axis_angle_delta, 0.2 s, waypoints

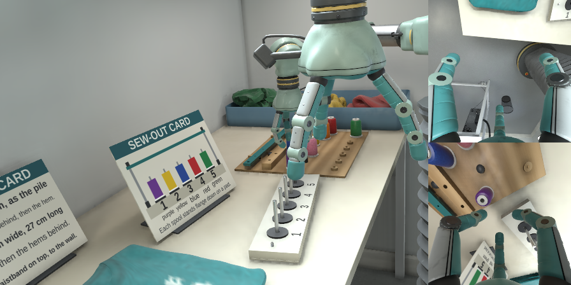R 425 -385 112, 0 1 -100, 4 100 1, 51, tips 0 -34 146, 29 17 147, -29 17 147. L 554 318 322, 0 0 -100, 0 -100 0, 142, tips 0 82 147, 71 -41 147, -71 -41 147. Camera 753 822 506, -9 -95 -29, -99 12 -11

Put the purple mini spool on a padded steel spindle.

right position: -1.0 -4.1 -1.1; rotation: -0.98 0.19 0.03 0.2; gripper: 5.1; thumb: 0.0 0.1 0.0; index: 0.0 0.0 0.0; middle: 0.0 0.0 0.0
left position: 0.0 0.0 0.0; rotation: -0.17 0.51 0.85 0.1
